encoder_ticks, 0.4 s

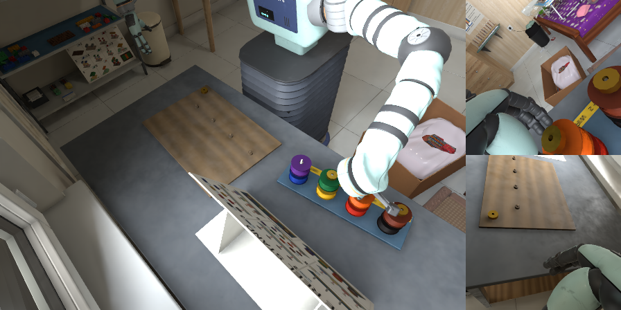R joints 40 94 -24 105 143 -93 12, 423 -366 901, -45 -3 -89, 64 69 -34, 81, tips 13 -10 103, 18 89 104, 3 90 105. L joints 95 87 -108 69 -111 129 -47, 417 553 850, 0 0 -100, 100 10 0, 34, tips 12 -16 104, 20 -63 105, 5 -62 105. Torso joints 161. Base. Camera 873 617 1500, -38 -47 -80, -72 70 -7
2501,3119,1770,3240,3680,985,2182,81,13,-10,103,18,89,104,3,90,105,3130,3042,821,2828,780,3520,1511,34,12,-16,104,20,-63,105,5,-62,105,161,0,0,2048

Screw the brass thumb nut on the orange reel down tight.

2501,3119,1770,3240,3680,984,2181,81,13,-10,103,18,89,104,3,90,105,3008,3055,934,2690,1007,3511,1844,32,12,-19,104,20,-61,105,5,-60,105,161,0,0,2048
